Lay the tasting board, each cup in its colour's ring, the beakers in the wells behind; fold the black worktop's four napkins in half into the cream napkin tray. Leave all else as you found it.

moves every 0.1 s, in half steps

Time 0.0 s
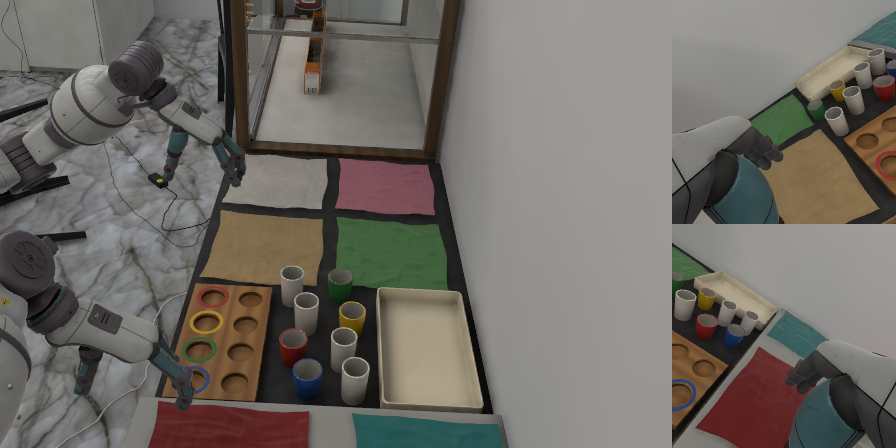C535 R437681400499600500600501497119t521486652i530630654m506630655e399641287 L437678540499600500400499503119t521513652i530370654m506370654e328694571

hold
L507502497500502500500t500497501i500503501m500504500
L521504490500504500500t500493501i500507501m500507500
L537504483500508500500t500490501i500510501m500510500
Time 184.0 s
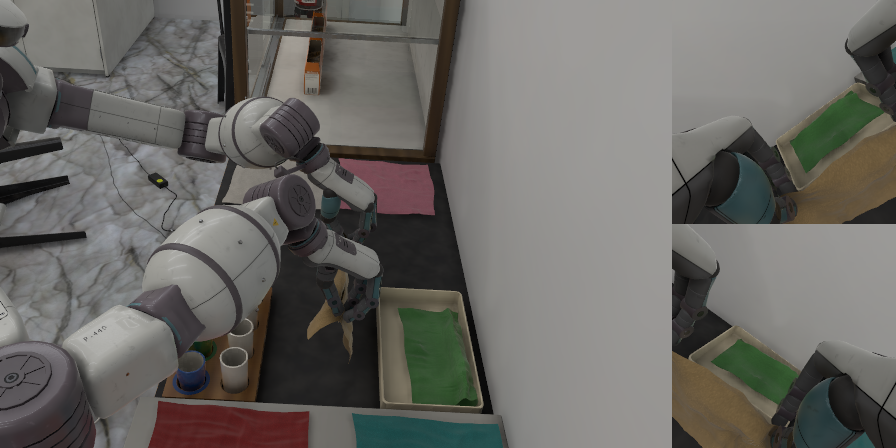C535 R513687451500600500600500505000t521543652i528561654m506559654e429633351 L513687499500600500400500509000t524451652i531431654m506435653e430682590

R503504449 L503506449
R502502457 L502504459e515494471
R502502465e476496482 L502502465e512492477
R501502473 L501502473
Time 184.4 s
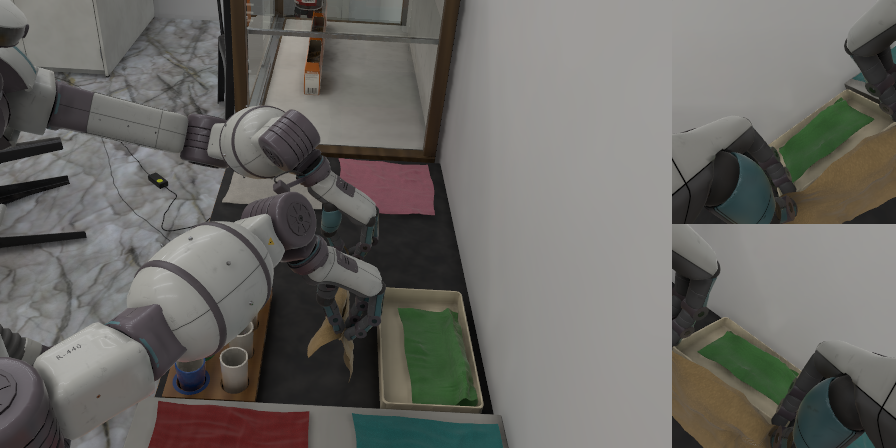C535 R514688443500600500600500505000t521543652i528561654m506559654e422633346 L514688490500600500400500509000t524451652i531431654m506435653e434681583

R502500479 L501502482
L500502490
hold
R500502500
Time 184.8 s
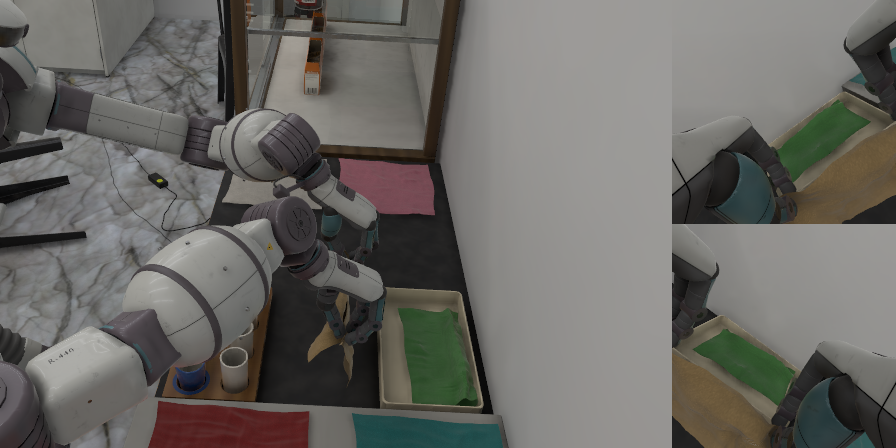C535 R514688441500600500600500504000t521543652i528561654m506559654e421633345 L514688488500600500400500509000t524451652i531431654m506435653e434681581

hold
R500500500
hold
hold
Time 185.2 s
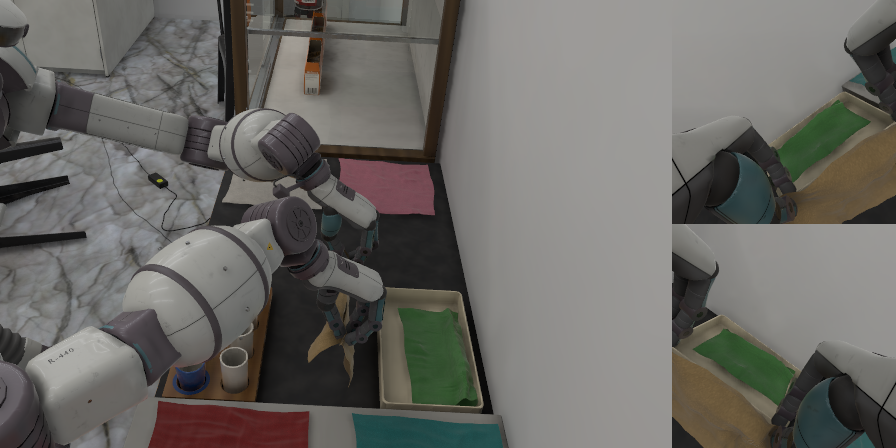C535 R514688441500600500600500504000t521543652i528561654m506559654e421633345 L514688488500600500400500509000t524451652i531431654m506435653e434681581

hold
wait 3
R506506499 L508504500
R514512499 L514510499
R522516500 L520516500
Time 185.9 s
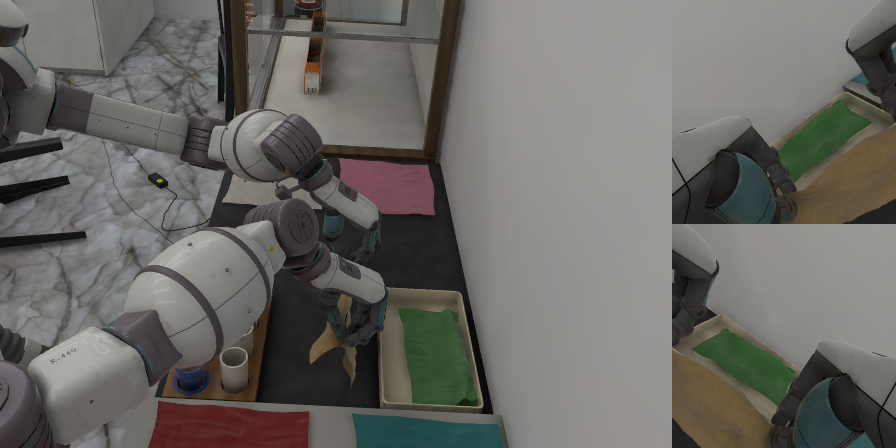C535 R515689441500600500600500504000t521543652i528561654m506559654e421634345 L515689488500600500400500509000t524451652i531431654m506435653e434681581

R526518499 L526520499
R530522498 L531522500
R535524500 L533524500
R538526499 L538526499
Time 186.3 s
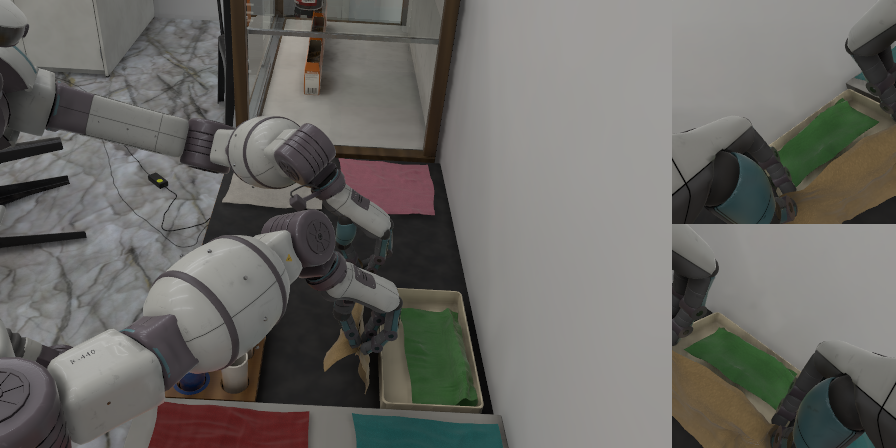C535 R522694441500600500600500504000t521543652i528561654m506559654e425635348 L521694488500600500400500509000t524451652i531431654m506435653e435682579

R540524499500500498500 L542526498
R544524498e519500515 L544524498500500498500
R547522499499500496500 L545522500499500496500
R547518501501500494500 L547520499499500494500
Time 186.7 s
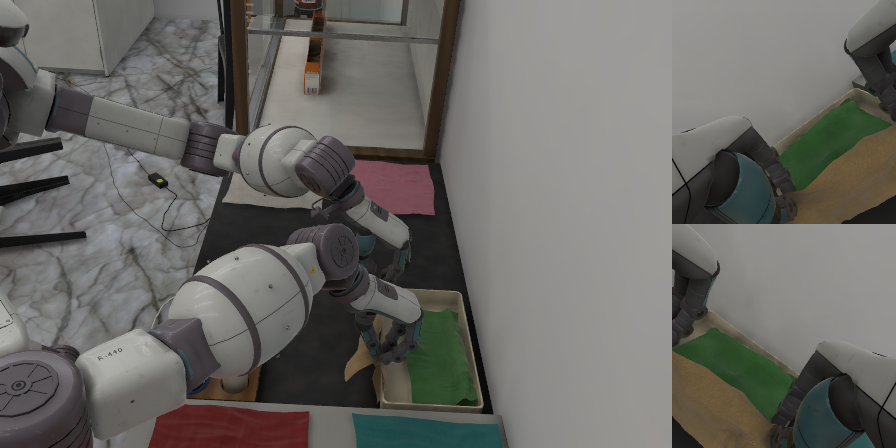C535 R531699440501600500600499505000t521543652i528561654m506559654e429636352 L531699488501600500400501509000t524451652i531431654m506435653e436682575

R547518499501500494500 L547518499499500494500e506494489
R546516497501500494500 L546516497501500494500
R546518497501500494500 L547518499500500492500
R545520500500500490500 L547518499498500490500
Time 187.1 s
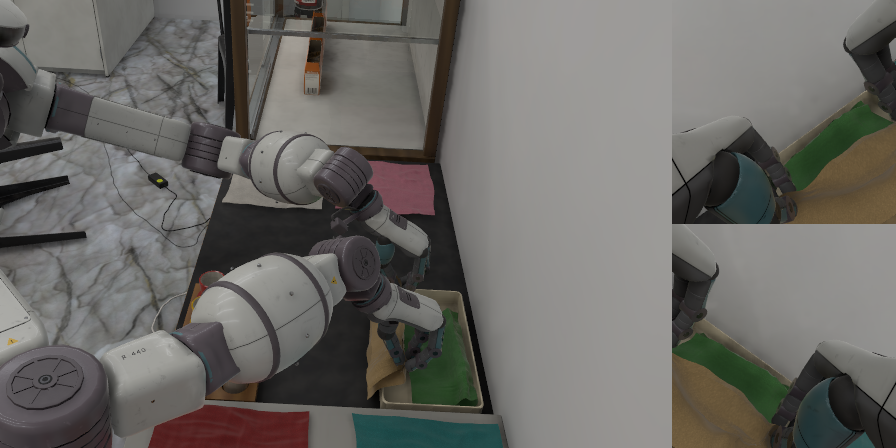C535 R542703440504600500600496504000t521543652i528561654m506559654e433638355 L541703487504600500401504510000t524451652i531431654m506435653e437681572

R545522500500500488500 L545520500498500488500
R542522498500500488500e512508512 L542522498497500486500
R542522498501500486500e510508510 L542524498499500486500
R539524501501500486500 L539524501499500486500
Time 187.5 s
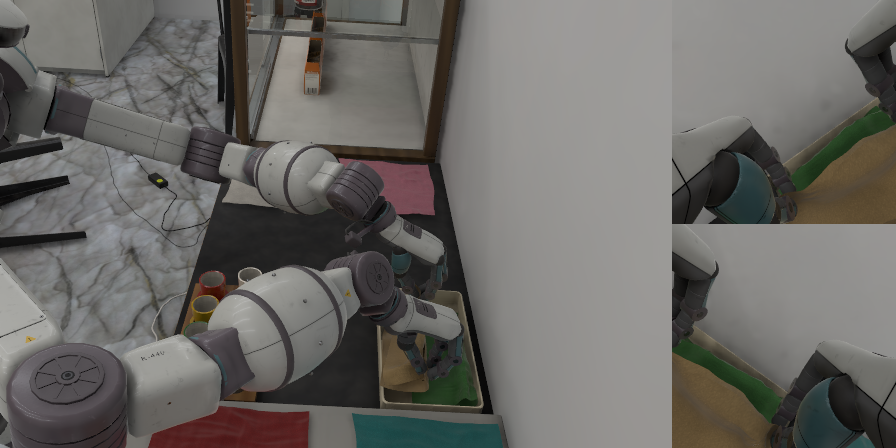C535 R551708440513599500599487505000t521543652i528561654m506559654e436640358 L551708487512599499401512509000t523450652i531431654m506435653e437682569

R535524500502500487500 L535522500497500486500
R528522499500500488500 L528524499498500488500
R526518499500500488500 L526520499500500488500
R520516500500500490500 L520516498500500490500
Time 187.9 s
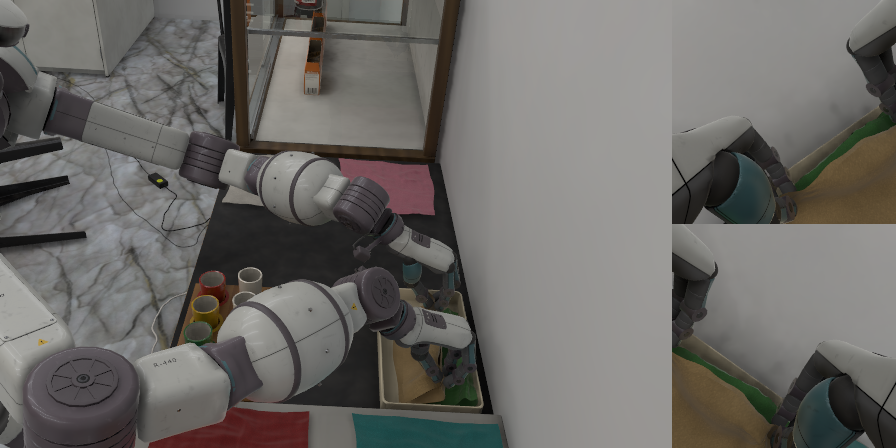C535 R558712440521598501598479505000t521543653i528561654m506559654e438644360 L558712487521598498403521509000t523450652i531431654m506435653e436685567

R516514499500500492500 L516514499499500492500
R512510500501500494500 L512510500499500494500
R508508499 L508508500499500494500
R504504499
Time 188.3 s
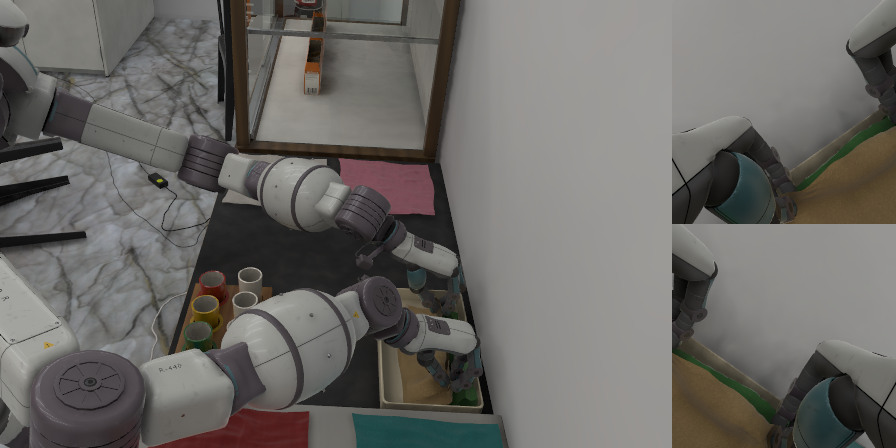C535 R561714440525597501597475504000t521543653i528561654m506559654e439646361 L561715487525597498404525509000t523450652i531431654m506435653e436686566

R500502500500500498500
hold
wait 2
Rm501493496 Lt501478491
Rt503519494i501490496m500499498 Lt500486495i499511496m500501499
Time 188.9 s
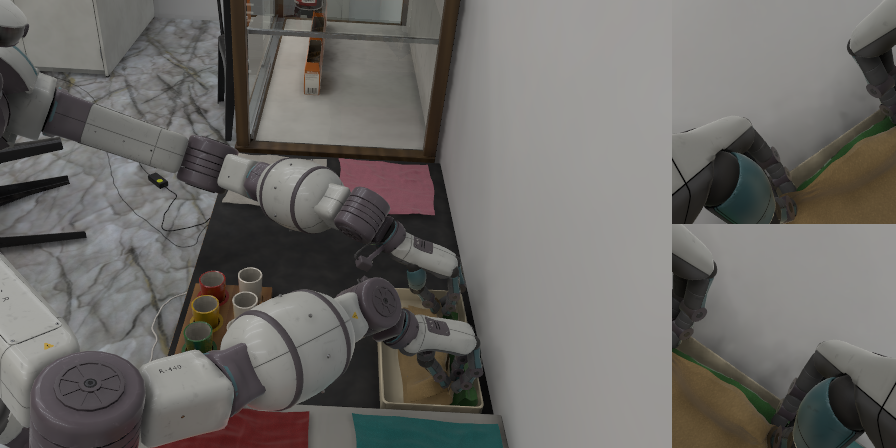C535 R561715440526597501596474504000t521543653i528561654m506559654e439646361 L561715487526597498404526509000t523450652i531431654m506435653e436686566

Rt501504498i502510501m500512500 Lt499502499i499498499m499491500
Rt500494501i501517501m500520502 Lt498513501i499490500m499486501
Rt500491501i501518501m500517501 Lt498515502i500488501m500486502
Ri500513500m500511501 Lm500492501
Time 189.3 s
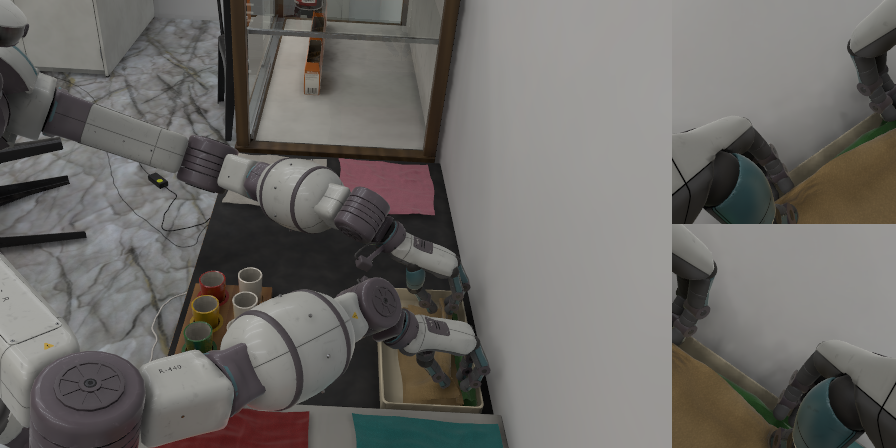C535 R561715440526597501596474504017t521539653i530576655m506577655e439646361 L561715487526597498404526509018t522460653i530422654m506422654e436686566

Ri500505500m500504500 Li500497500
Ri500501499m500501500 Lt500501500
hold
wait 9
R500494500500500502500 L500494500500500502500
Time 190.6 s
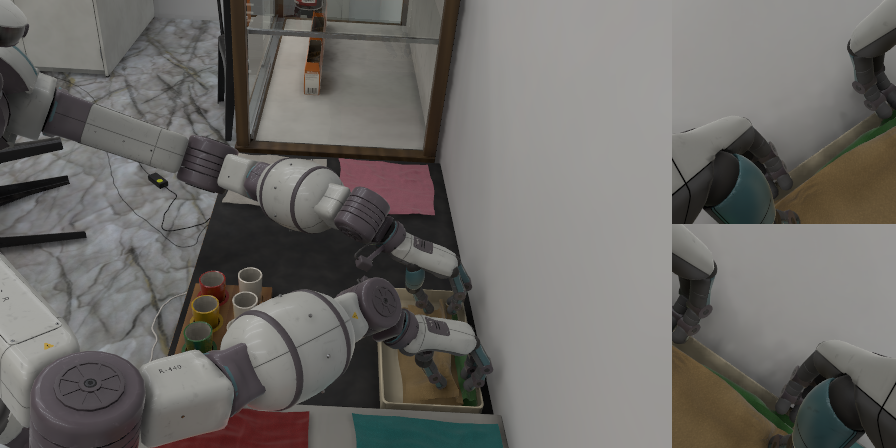C535 R561715440526597501596474504025t521535653i530581654m506581655e439646361 L561715487526597498404526509025t521465653i530419654m506419654e436686566

R500488500 L500488500e507486503
R500478500500500502500 L498478500500500502500
R496472501499500504500e502480500 L496474503501500504500
R494464503499500506500 L494464503499500506500
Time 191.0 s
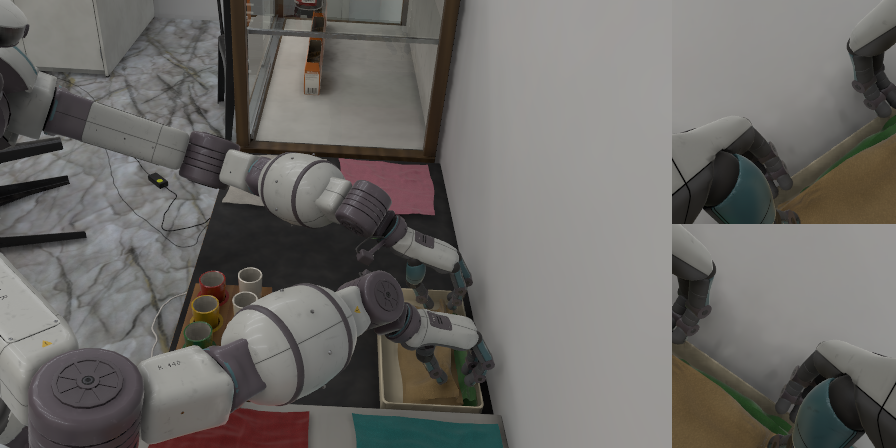C535 R561711440524597501597476504025t521535653i530581654m506581655e439644361 L561711487524597498403524509025t521465653i530419654m506419654e437684567

R489460506500500508500 L491458506500500508500
R482454514500500510500 L482454512502500512500
R475452521499500514500 L475454519503500514500
R472456524499500514500 L470456524501500514500
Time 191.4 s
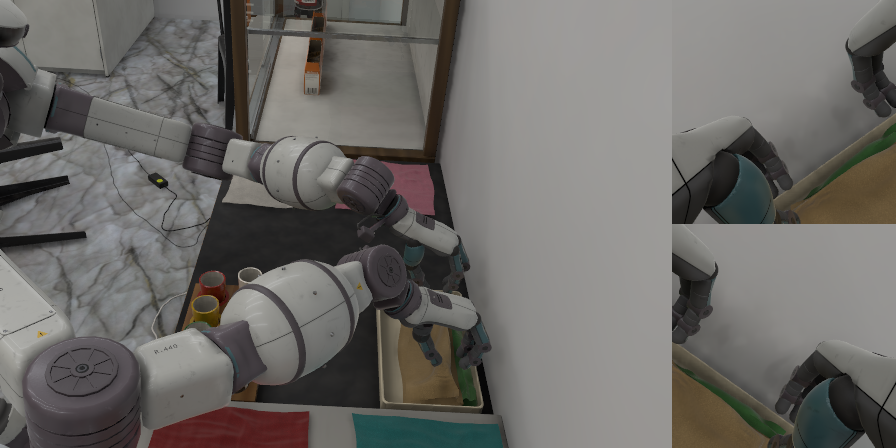C535 R557701442517599501598483505025t521535653i530581654m506581655e439639361 L557701489517599499402517509025t521465653i530419654m506419654e439679569

R470464526499500514500 L470464526501500514500
R474470523500500512500e505478505 L474470523502500512500
R477474519500500510500 L479472518502500510500
R482478514500500508500 L485478515501500508500
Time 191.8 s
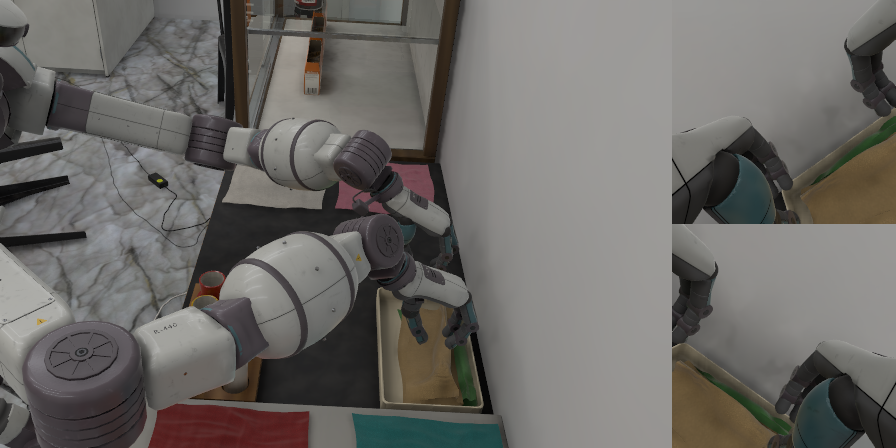C535 R551695447508600500600492505025t521535653i530581654m506581655e440635362 L551695494509600499401509509025t521465653i530419654m506419654e439675573

R486484511499500506500 L488484510501500508500e502484512
R493490507 L493494505
L498498502
R500502500500500502500
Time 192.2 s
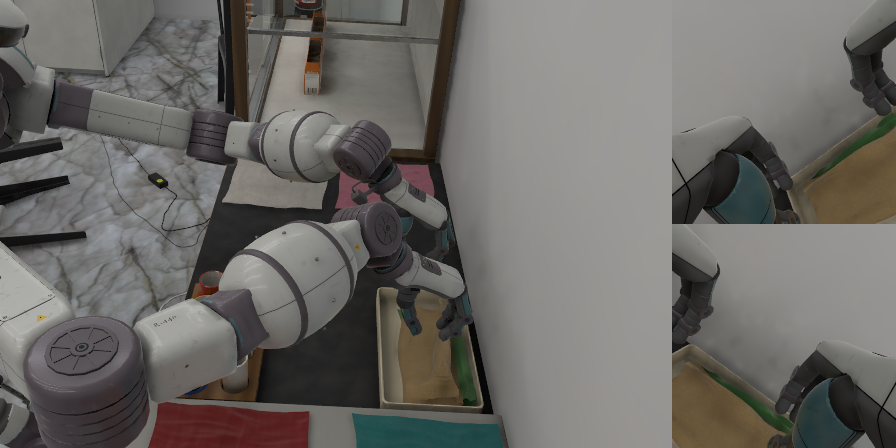C535 R549692449506600500600494505025t521535653i530581654m506581655e441634363 L549693496505600500401505510025t521465653i530419654m506419654e439673574

hold
hold
R498500511t500498500i500502500m500502500 L492498512t500502500i500498500m500498500
R496500523t500495500i500506500m500506500 L484498525t500506500i500495500m500495500
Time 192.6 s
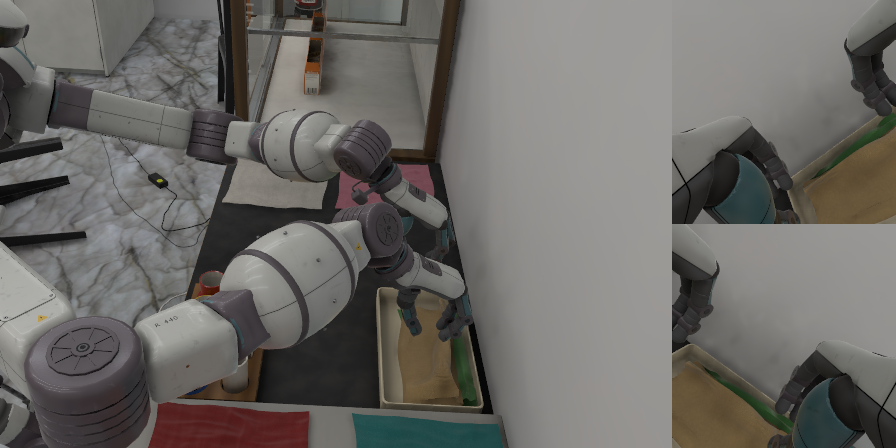C535 R549693449505600500600495504026t521535653i530581654m506581655e441634363 L548692496505600500401505510026t521465653i530419654m506418654e439674575

R495500538t500491500i500509500m500509500 L477500541498500502500t500509500i500492500m500492500
R494498546t500490500i500510500m500510500 L473498550t500510500i500490500m500490500
R492500554498500502500t500489500i500510500m500510500e526492532 L465498562t500511500i500489500m500489500
R487500563t500489500i500510500m500511500e529490535 L458498569500500502500t500511500i500489500m500489500
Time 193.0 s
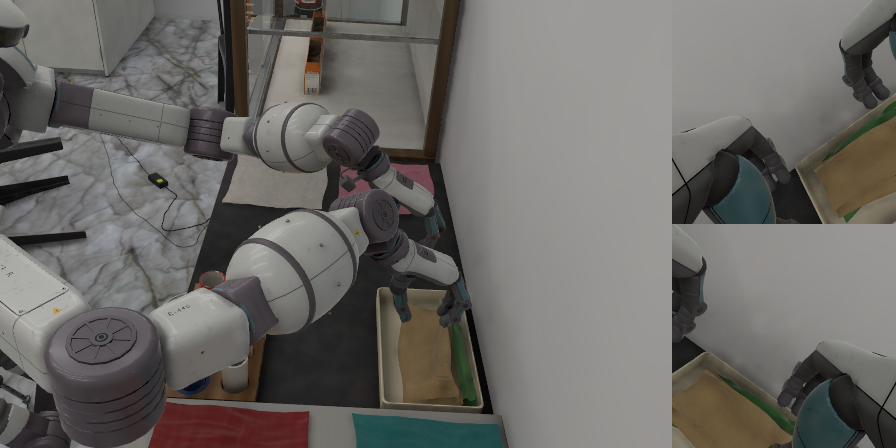C535 R548693458504600500600496505049t521524653i530593654m506593655e445634368 L542692507505600500401505509049t521476653i530407654m506407654e435677585

R487498572500500502500t500489500i500511500m500511500e530494539 L454496580501500504500t500511500i500489500m500489500e467508573
R486500576t500489500i500511500m500511500e532498543 L451496585t500511500i500489500m500490500e461506576
R488498578500500502500t500491500i500508500m500508500e534496549 L451494585501500504500t500509500i500492500m500492500e457506575
R484502580499500504500e534498553 L449498585e456510571
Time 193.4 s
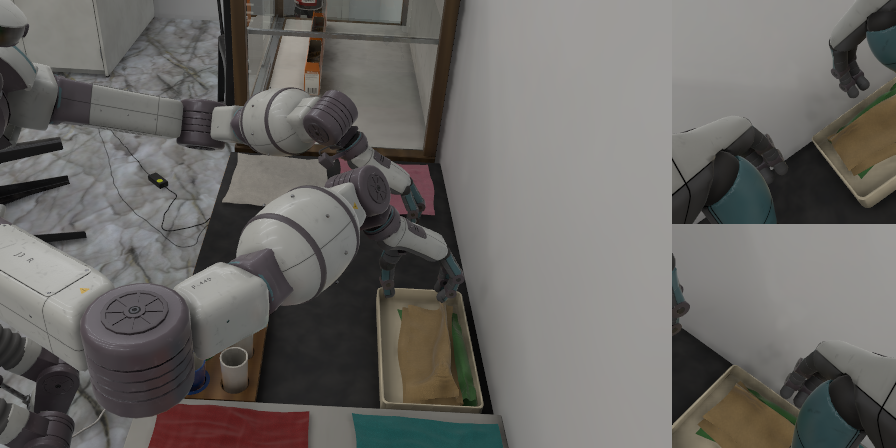C535 R545692474503600500600497505076t521510653i530606654m505607655e452633377 L532691524503600500401503510076t521490653i530394654m506394655e427679601

R486502588e538498560 L448496583499500504500e454506570
R487502594500500502500e539500568 L446498583499500506500
R488504598500500502500e538496572 L444496582
R488506598 L439498578
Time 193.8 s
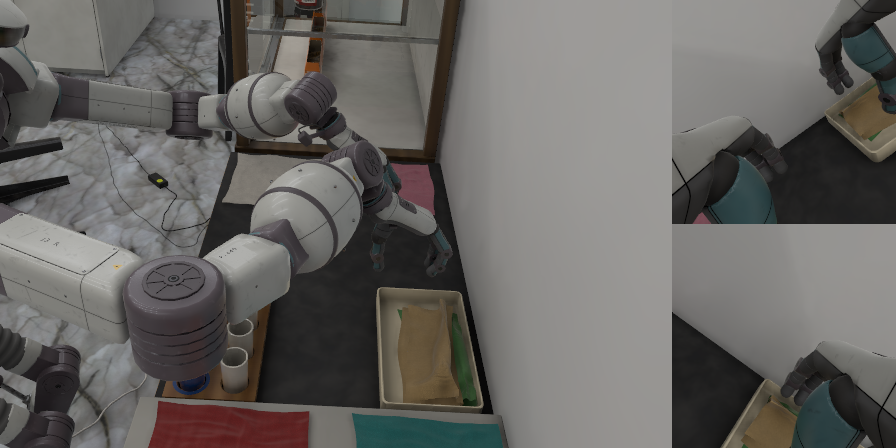C535 R542693494501600500600499504080t521508653i530608654m505608655e460633391 L520690542501600500400501510080t521492653i530392654m506392654e416681616

R492504599500500502500 L434498573
R494508597e531504580 L432500570
R495508593e527500576 L429500568
R498508586e524504575 L427498567
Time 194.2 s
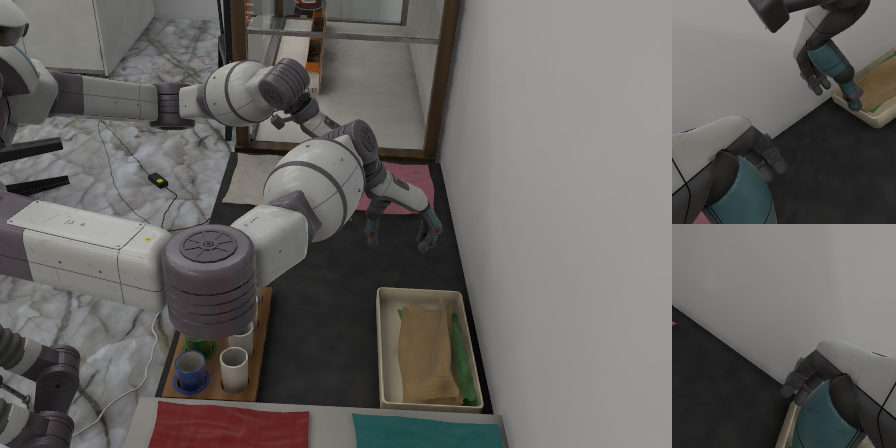C535 R540694515499600500600501504080t521508653i530608654m505608655e467633408 L506690557501600500400501510080t521492653i530392654m506392654e401682630

R499510573e518506564 L424500563
R500508565e516504562 L424500563
R501506569e511502561 L426498563500500502500
R498512576e514508573 L426502563
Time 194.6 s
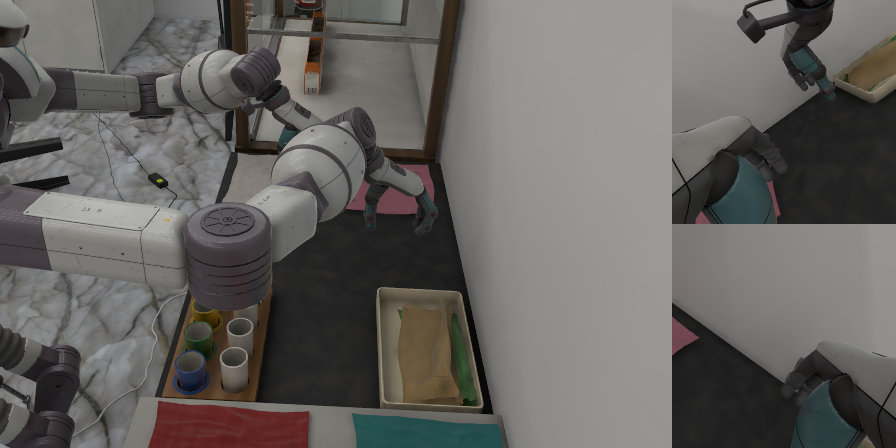C535 R540696530499600500600501504080t521508653i530608654m505608655e470634422 L490690570501600500400501510080t521492653i530392654m506392654e384681643

R500512587e511508579 L430502562
R501518593e511510592 L432506560
R502518597e505510595 L437502556e415472544
R500526596500500498500e502516595 L439506552
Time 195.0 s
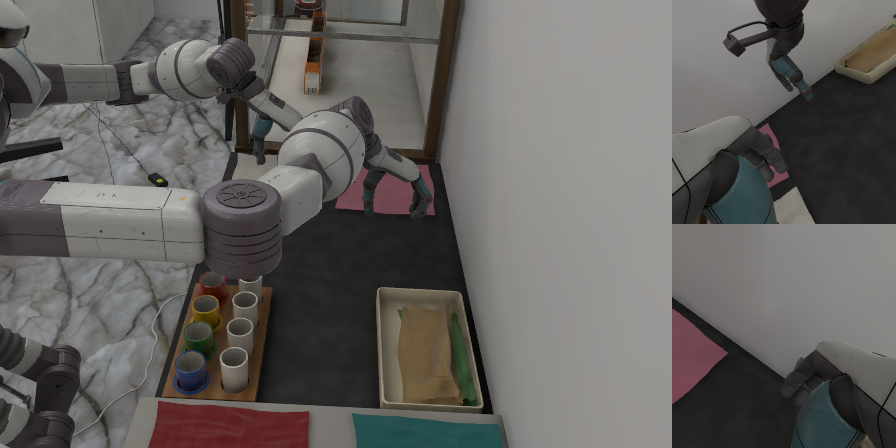C535 R541699547499600500600501504080t521508653i530608654m505608655e472636441 L476690582501600500400501510080t521492653i530392654m506392654e365677653

R502524595e498516596 L446504549
R501530593501500496500e493520595 L449510544
R503532593e490522598 L465508533
R503530591e483520593 L481504520
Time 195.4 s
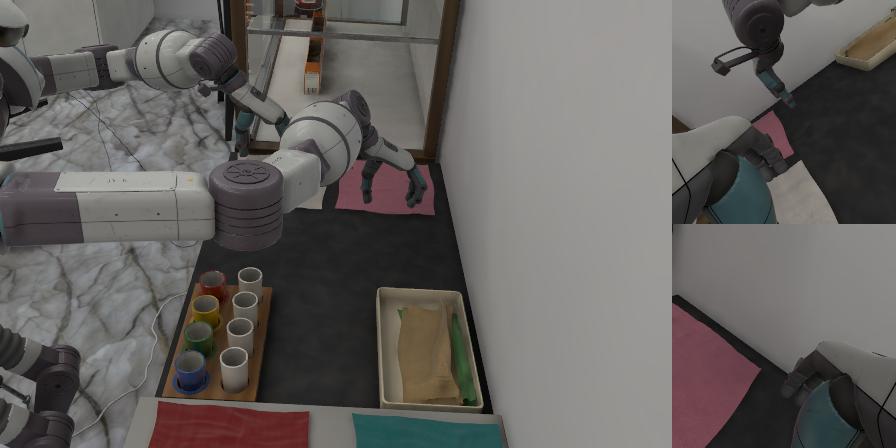C535 R541705570501600500600499504080t521508653i530608654m505608655e471640462 L465692592500600500400500509080t521492653i530392654m506392654e349671660

R503534579e482522587 L489504508
R505526568e479516575 L497500505
R502522555499500496500 L496502501
R502516544
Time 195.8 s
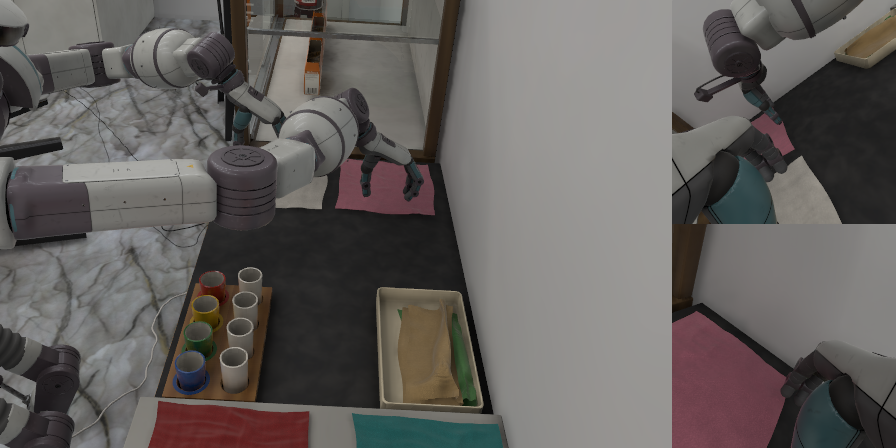C535 R542711585501600500600499504080t521508653i530608654m505608655e466644479 L463692593500600500400500510080t521492653i530392654m506392654e347669660

R502512530 L498500502
R501508518
hold
R500500502
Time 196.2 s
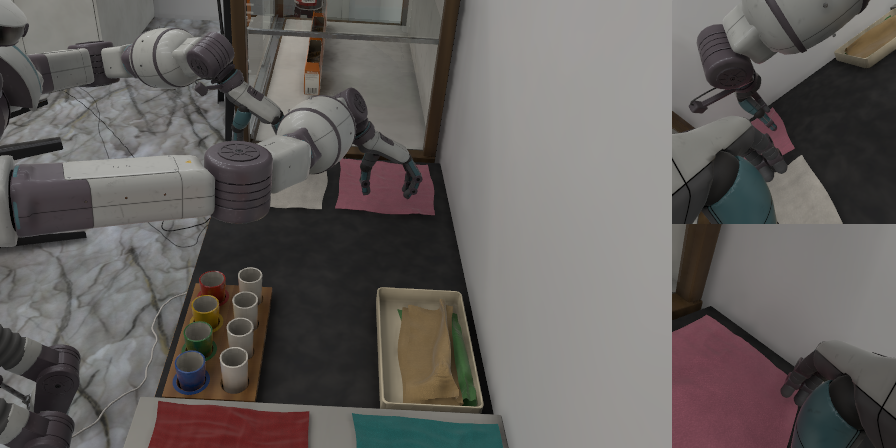C535 R542713590502600499600498504080t521508653i530608654m505608655e464645485 L463692594500600500400500510080t521492653i530392654m506392654e346669660

hold
R500500500
hold
R500508502
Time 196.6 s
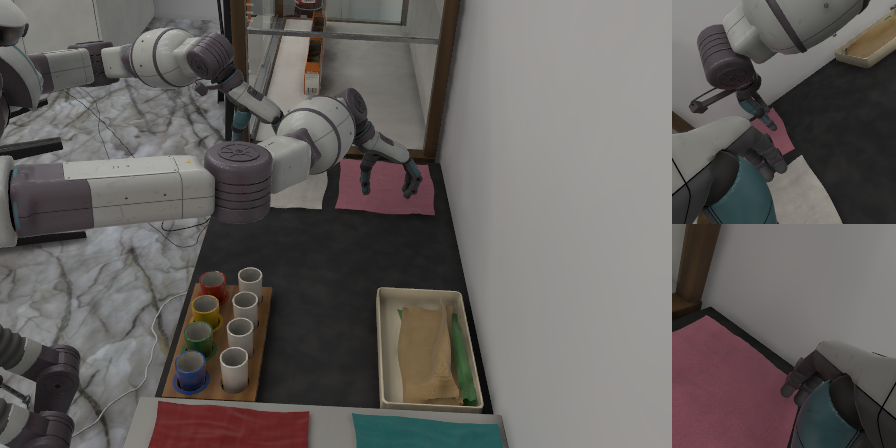C535 R542713590502600500600498504080t521508653i530608654m505608655e464645485 L463692594500600500400500509080t521492653i530392654m506392654e346669660

R501516504
R501522504
R501522504
R499522504e494528503
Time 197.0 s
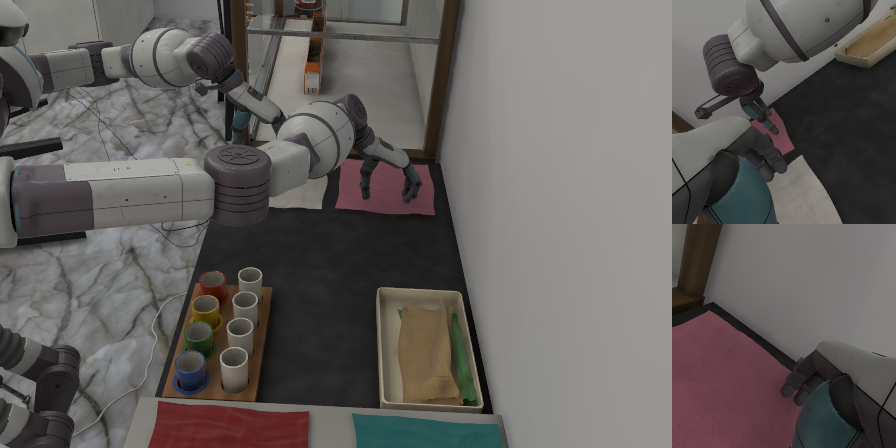C535 R542718591502600500600498504080t521508653i530608654m505608655e464648486 L463692594500600500400500509080t521492653i530392654m506392654e346669660

R499520504e494530503
R500518502
R500516502
R500512500
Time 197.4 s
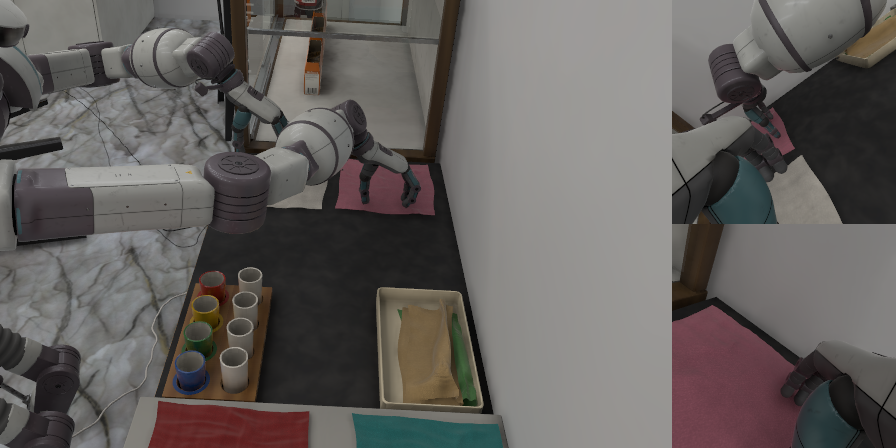C535 R542722591502600500600498504080t521508653i530608654m505608655e463652487 L463692594500600500400500510080t521492653i530392654m506392654e347669660

R500510500
R502506498
R500506500
R500504500
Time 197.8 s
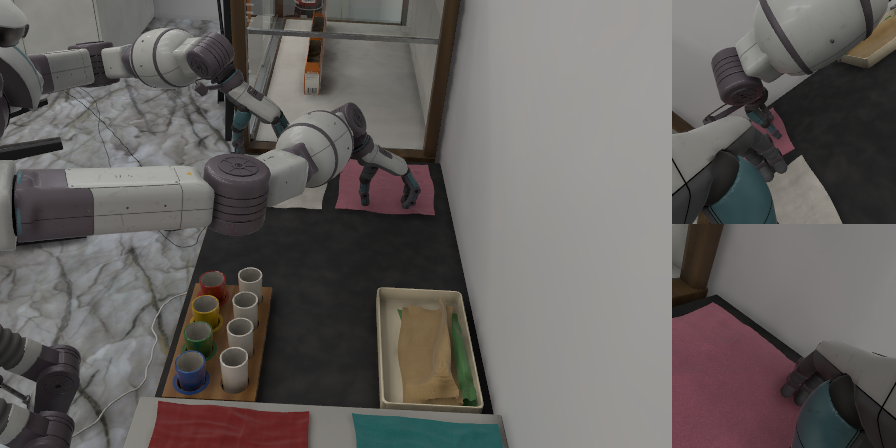C535 R542723591502600500600498504080t521508653i530608654m505608655e463653487 L463692594500600500400500510080t521492653i530392654m506392654e347669660

hold
hold
R499504496t501500500
R500504490
R501504484
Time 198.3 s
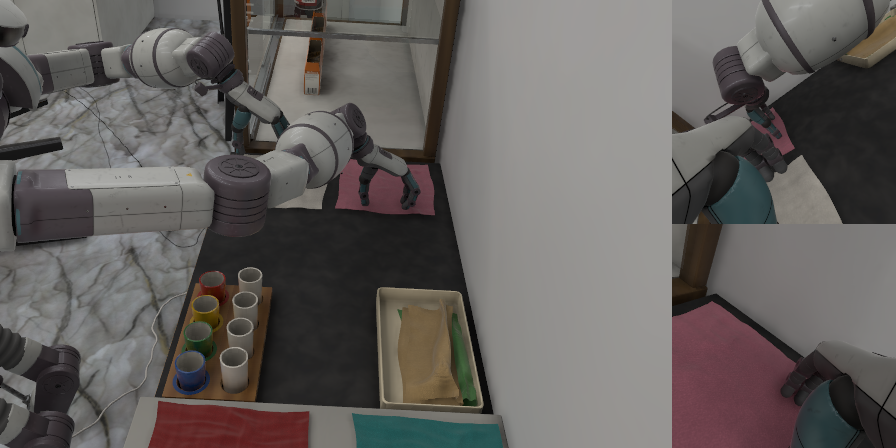C535 R542723590502600500600498504079t524508653i530608654m505608655e463654486 L463692594500600500400500509080t521492653i530392654m506392654e346669660

R500504478
R501504471t497499500
R500504467
R501504461t496499500
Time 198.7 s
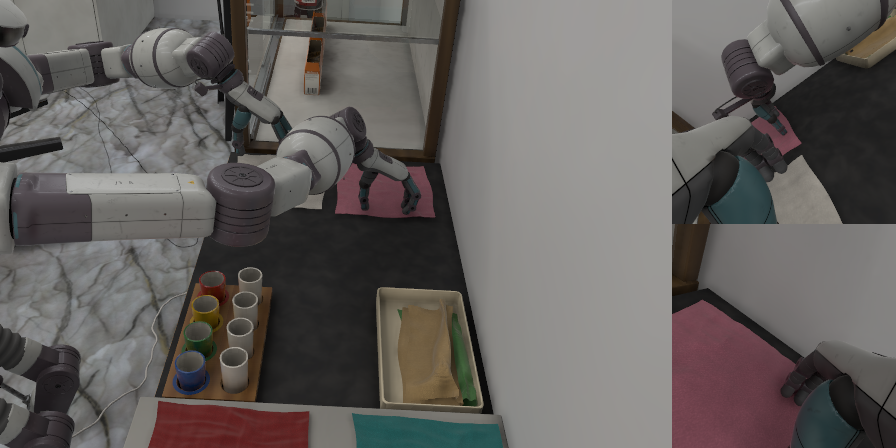C535 R542723584502600500600498504080t524508653i530608654m505608655e465654480 L463692594500600500400500510080t521492653i530392654m506392654e346669660

R500504457e515496448
R499504453t496500500e514496446
R499504453t496500500e512498447
R499504453t495500500e511500449
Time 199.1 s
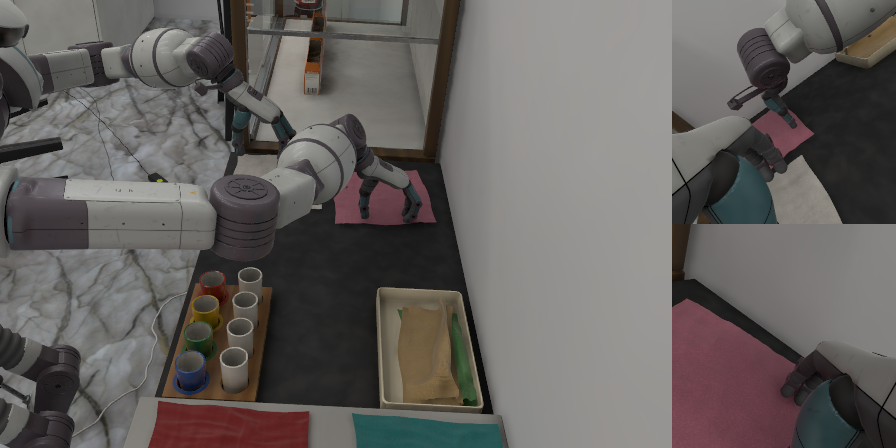C535 R541723575502600500600498504081t523507653i530608654m505608655e468653470 L463692594500600500400500510080t521492653i530392654m506392654e346670660

R500504455t495501500e509500450
R502504455e507502450 L508502500
R502504455e507496452 L520504498
R500504455 L532504498
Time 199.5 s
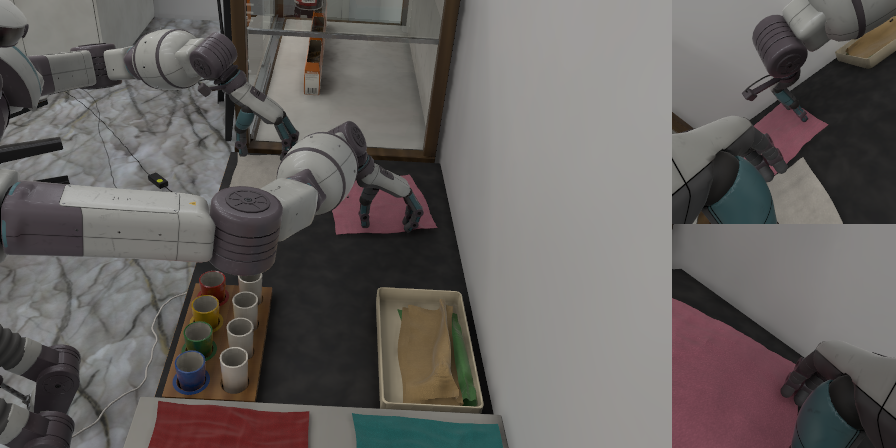C535 R541723566502600500600498504080t520508653i530608654m505608655e470653460 L465693594500600500400500510080t521492653i530392654m506392654e348671660

R499504453 L543506500
R501504453 L555508502
R502504455t498500499 L565510500
R501504459 L575510500
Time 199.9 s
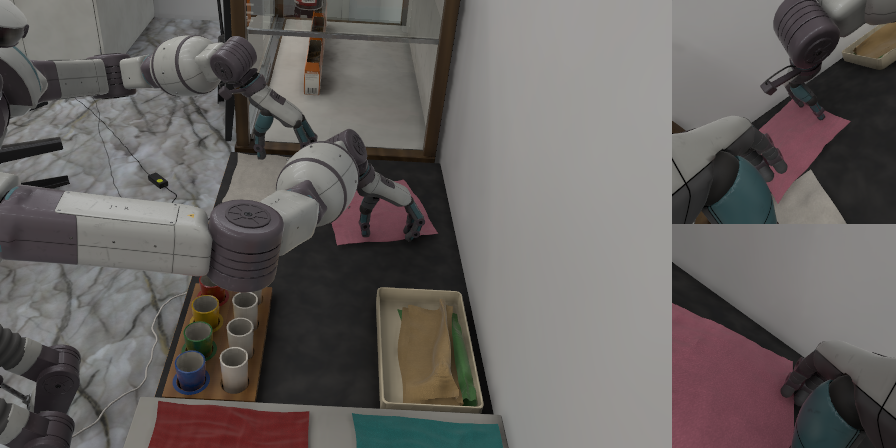C535 R541723557502600500600498504080t520508653i530608654m505608655e471653450 L478694594500600500400500510080t521492653i530392654m506392654e358676656

R501504463 L583512499
R501504471e500496469 L587512500
R501504475e499494472 L587514500
R498504480t498500500e500498480 L588514502
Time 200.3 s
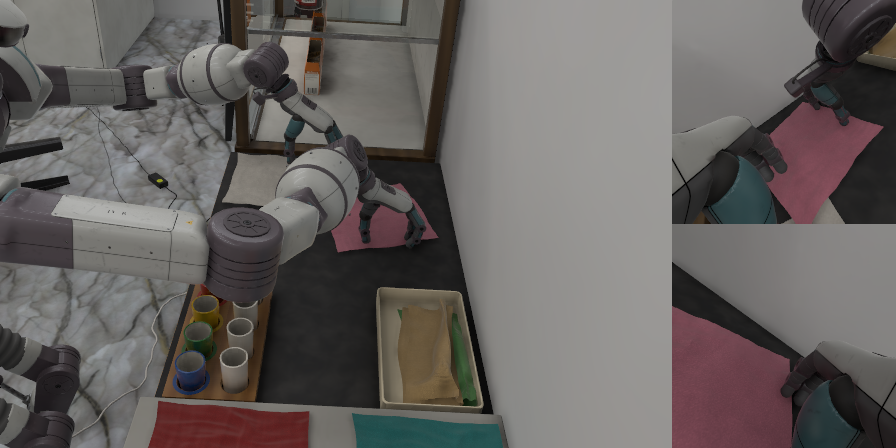C535 R541723551502600500600498504080t521508653i530608654m505608655e471652444 L496697594499600499400499510080t521492653i530392654m506392654e373680649

R499504486e499500484 L588516502
R500504492 L587518500
R501504496 L587520500
Rt498500501 L586526502
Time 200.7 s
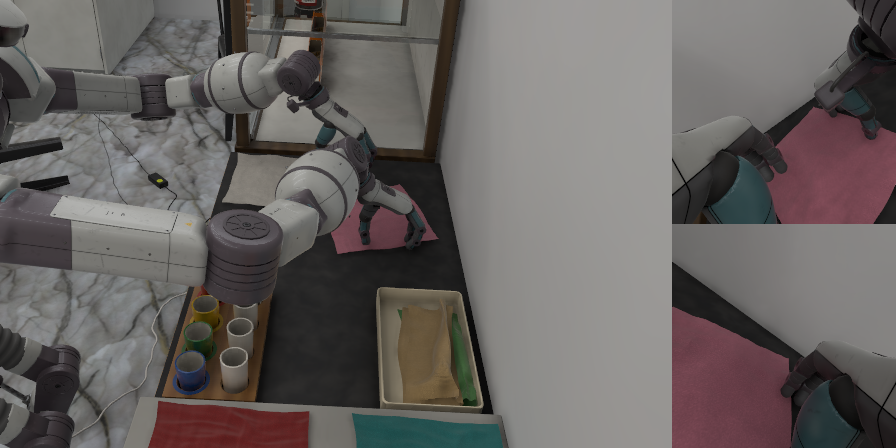C535 R541723550502600500600498504080t521508653i530608654m505608655e471652442 L512701594499600500400499510080t521492653i530392654m506392654e388682640

L584528503501500496500e552502464
L582530501e550500464
L578532502
Rt497499500 L569532501
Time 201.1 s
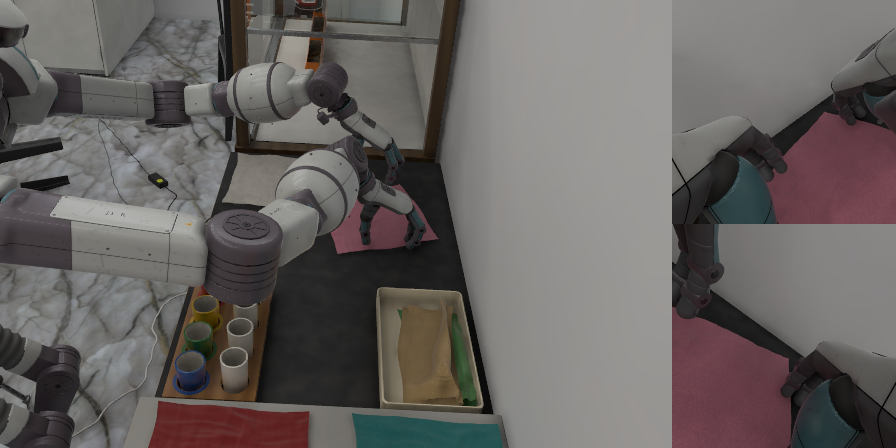C535 R541723550501600500600499504079t522508654i530608654m505608655e471652442 L532708594500600500400500510080t521492653i530392654m506392654e399682632

L562528503501500496500
Rt497499499 L549522503
L537518503
Rt497499499 L527514501
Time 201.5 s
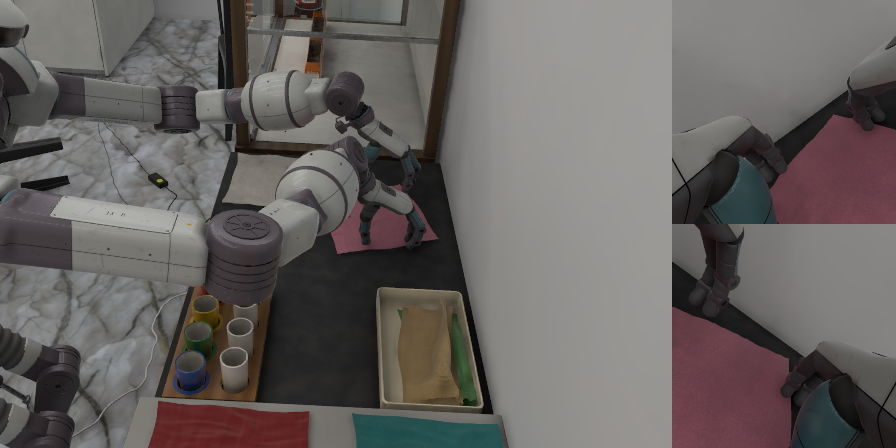C535 R541723550501600500600499504080t522508653i530608654m505608655e471652442 L541712595501600500401501510080t521492653i530392654m506392654e407682625

L518510501
L510504500500498498500
Rt497499500 L504500501
L500500502500500498500
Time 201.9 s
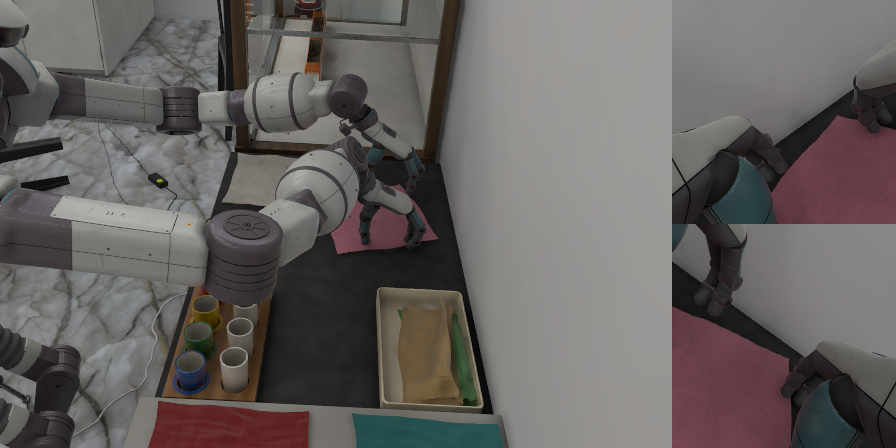C535 R541723550502600500600498504080t522508653i530608654m505608655e471652442 L543713595502600500400502509080t521492653i530392654m506392654e408683624

hold
hold
L496502501500498500500
R502502498 L490502502500494500500
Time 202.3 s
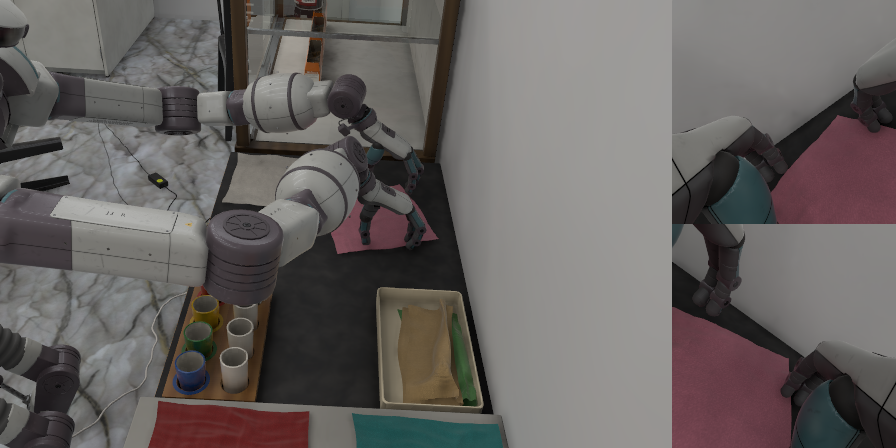C535 R541723550501600500600499504080t522508653i530608654m505608655e471652442 L543713595502600500400502508080t521492653i530392654m506392654e408683624

R500500498 L484502503500492500500
R500498498502498498500t497499500 L481502506500490502500
R500498500 L475504507500488502500
R500494502500498500500t500499500 L471502507500486500500
